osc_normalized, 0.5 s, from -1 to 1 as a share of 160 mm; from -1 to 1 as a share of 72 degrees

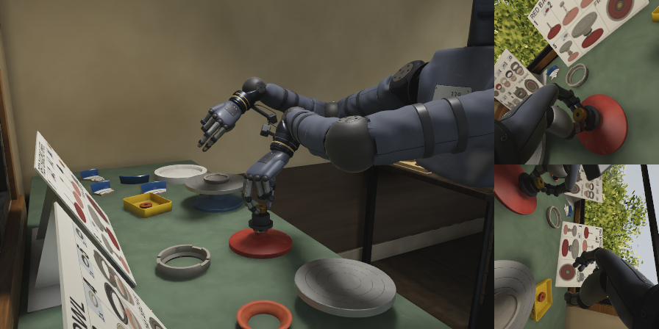R 619 -335 211, 66 -13 -74, 27 96 7, 53, tips 15 13 124, 24 81 125, 6 80 125, -10 40 66, -22 39 59. L 500 -105 101, -3 6 -100, -88 -47 0, 22, tips 15 -27 124, 24 -64 125, 6 -64 126, -10 -43 56, -22 -42 51. Base. Camera 644 800 434, -12 -96 -24, -99 12 0

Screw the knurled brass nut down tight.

[0.000, 0.000, 0.000, 0.000, 0.000, 0.000, -0.11, 0.000, 0.000, 0.000, 0.000, 0.000, 0.000, 0.000, 0.000, 0.000, 0.000, 0.000, 0.000, 0.000, 0.000, 0.000, 0.002, -0.003, -0.014, -0.033, -0.014, -0.222, 0.86, 0.000, 0.000, 0.000, 0.000, 0.000, 0.000, 0.000, 0.000, 0.000, 0.000, 0.000, 0.000, 0.000, 0.000, 0.000, 0.000, 0.000, 0.000]
